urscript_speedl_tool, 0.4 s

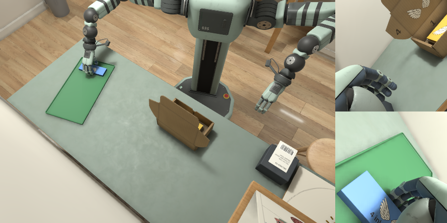R -427 1012 824, 0 100 -1, -31 -1 -95, 45, tips 13 9 104, 18 67 105, 3 67 105, -11 67 102. L 363 862 501, -11 99 -11, 62 15 77, 44, tips 13 -11 105, 18 -68 105, 3 -68 105, -10 -68 102. Base. Camera 1878, -2 88 48, 100 3 0

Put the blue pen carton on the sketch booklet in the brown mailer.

speedl(in_tool([0.021, 0.001, -0.134, 0.00, 0.00, 0.00]), a=5) # right
rq_move(160) # right
set_thumb([0.000, 0.000, 0.000]) # right
set_index([0.000, 0.000, 0.000]) # right
set_middle([0.000, 0.000, 0.000]) # right
set_ring([0.000, 0.000, 0.000]) # right
speedl(in_tool([0.000, 0.000, 0.000, 0.00, 0.00, 0.00]), a=5) # left
rq_move(115) # left
set_thumb([0.000, 0.000, 0.000]) # left
set_index([0.000, 0.000, 0.000]) # left
set_middle([0.000, 0.000, 0.000]) # left
set_ring([0.000, 0.000, 0.000]) # left
set_base([0.000, 0.000, 0.000])
